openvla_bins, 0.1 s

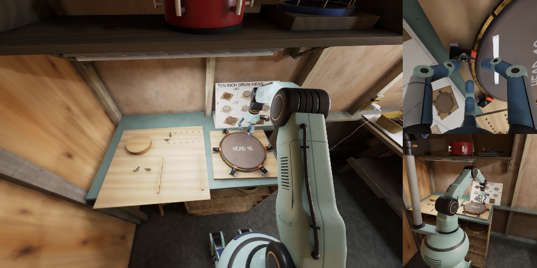R 290 -30 862, 0 65 76, -76 49 -42, 42, tips 0 -26 145, 26 15 146, -27 15 147. Base. Head -5 50. Camera 707, 0 -64 -77

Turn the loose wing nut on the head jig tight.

130 126 125 128 128 128 58 128 131 128 124 126 128 130 127 128 128 128 128 128 128
